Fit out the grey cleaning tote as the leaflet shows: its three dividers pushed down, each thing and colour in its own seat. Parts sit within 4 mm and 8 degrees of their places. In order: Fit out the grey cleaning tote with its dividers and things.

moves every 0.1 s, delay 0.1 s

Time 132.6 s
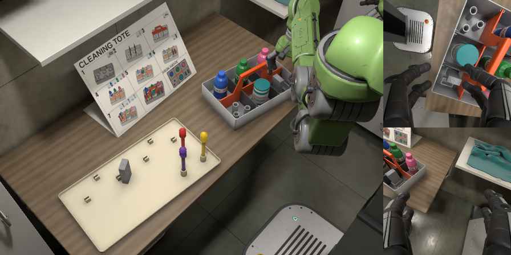C553 R645738550436567538536482592126t518426647i518574647m482574647r482426647e648728467 L576761501490599490416497555057t518537646i518464646m482463646r482537646e577700430

L460494476500481499500
L459495477500481500500
L458495478500482500500
L458496477501482500500
L457496477501481500500
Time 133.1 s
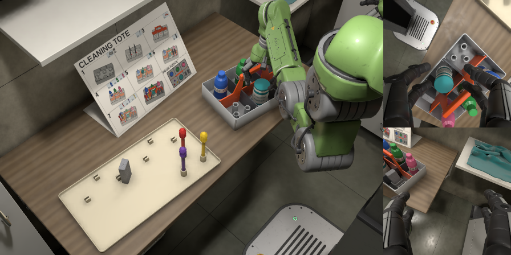C553 R645738550436567538536482592126t518426647i518574647m482574647r482426647e648728467 L553758487496599489402498520057t518537646i518464646m482463646r482537646e567701417

L457496477501481500500
L457496477501482500500
L457497476500482500500
L457497476500482501500
L457498477501482501500
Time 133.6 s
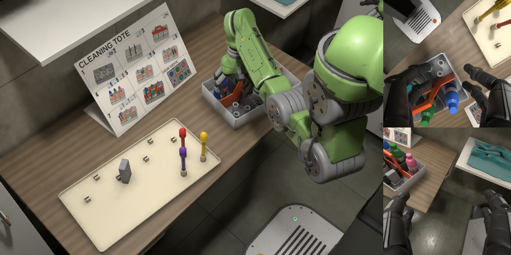C553 R645738550436567538536482592126t518426647i518574647m482574647r482426647e648728467 L530756475501600490401499485057t518537646i518464646m482463646r482537646e560700410

L457498477501482501500
L457499476501482501500
L458500475501482501500
L458501474501482501500
L458502474501482501500
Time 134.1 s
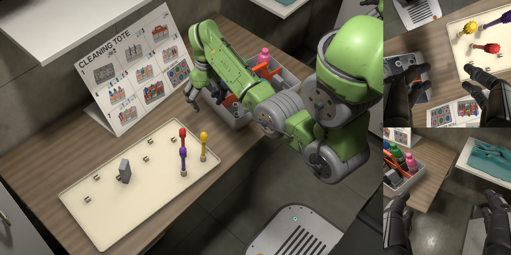C553 R645738550436567538536482592126t518426647i518574647m482574647r482426647e648728467 L508756463503600493412499453057t518537646i518464646m482463646r482537646e553700407

L459503474501482501500
L460504473501482502500
Re500499500 L460506472501482502500e484506494
L460507471501482502500
L461509471501482502500
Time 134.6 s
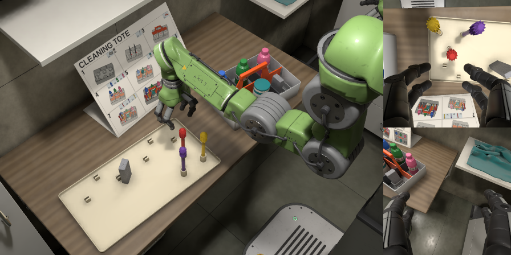C553 R645738550436567538536482592126t518426647i518574647m482574647r482426647e648727467 L486759449504600496432499426057t518537646i518464646m482463646r482537646e544701404

L462510470501482502500
L462512468501482502500
L463513467501482502500
L464515468501482503500
L467515470501483503500
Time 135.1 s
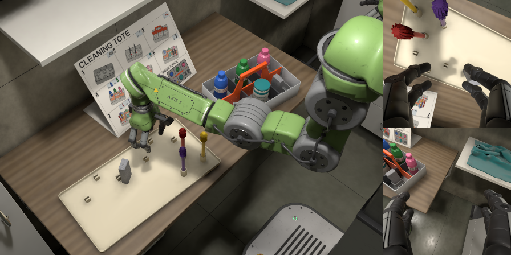C553 R645738550436567538536482592126t518426647i518574647m482574647r482426647e648727467 L465765432503600499461500408057t518537646i518464646m482463646r482537646e533701400

L472515473501486502500
L479514479500489502500
L486513486500493502500
L493510493500496502500
hold
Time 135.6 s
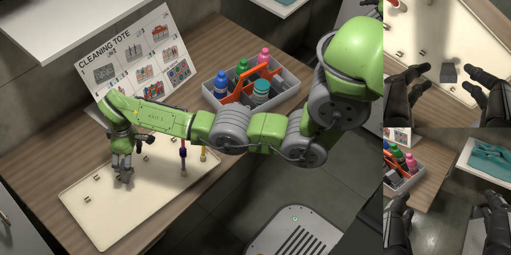C553 R645738550436567538536482592126t518426647i518574647m482574647r482426647e648727467 L453773421501600500480500402057t518537646i518464646m482463646r482537646e526702398

hold
hold
hold
hold
L501500500
